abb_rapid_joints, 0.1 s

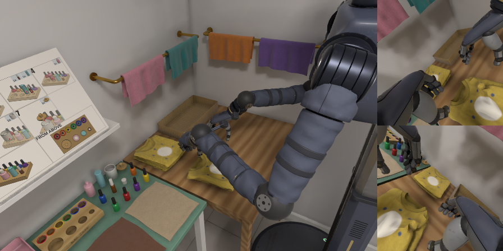R joints 10 15 -43 101 -3 -65 43, 475 -45 122, 2 9 -100, 99 11 3, 70, tips 15 5 124, 21 89 125, 4 89 125, -12 90 122, -27 88 110. L joints 12 27 -29 100 38 -54 -3, 505 116 155, 3 -15 -99, -83 55 -11, 33, tips 15 -23 124, 21 -71 125, 4 -71 125, -12 -71 122, -28 -73 109. Torso joints 901. Base. Camera 95 819 858, 43 -70 -58, -88 -47 -8
T_ROB_R: MoveAbsJ [10.4,15.4,-42.6,100.9,-3.1,-64.8,42.8], vmax, fine, tool0;
T_ROB_R: g_MoveTo 69.7;
T_ROB_R: Set_thumb [14.6,4.6,124.1];
T_ROB_R: Set_index [21.4,89.1,125.2];
T_ROB_R: Set_middle [4.2,89.4,125.5];
T_ROB_R: Set_ring [-12.2,89.9,121.5];
T_ROB_R: Set_little [-27.1,87.8,109.6];
T_ROB_L: MoveAbsJ [11.9,26.7,-28.9,100.5,37.8,-54.3,-3.0], vmax, fine, tool0;
T_ROB_L: g_MoveTo 32.7;
T_ROB_L: Set_thumb [15.4,-23.0,124.0];
T_ROB_L: Set_index [20.8,-70.5,124.8];
T_ROB_L: Set_middle [3.9,-70.8,125.2];
T_ROB_L: Set_ring [-12.2,-71.0,122.0];
T_ROB_L: Set_little [-27.6,-73.1,108.9];
Set_torso [901.4];
Set_base [0.0,0.0,0.0];

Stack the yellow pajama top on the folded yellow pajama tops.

T_ROB_R: g_MoveTo 69.4;
T_ROB_R: Set_thumb [14.7,4.6,124.1];
T_ROB_R: Set_index [21.5,89.3,125.2];
T_ROB_R: Set_middle [4.3,89.8,125.4];
T_ROB_R: Set_ring [-12.2,90.1,121.5];
T_ROB_R: Set_little [-27.8,91.2,108.4];
T_ROB_L: MoveAbsJ [8.7,20.7,-21.6,98.9,30.0,-58.6,4.1], vmax, fine, tool0;
T_ROB_L: g_MoveTo 33.1;
T_ROB_L: Set_thumb [15.3,-22.6,124.0];
T_ROB_L: Set_index [21.6,-71.1,125.0];
T_ROB_L: Set_middle [3.8,-70.7,125.2];
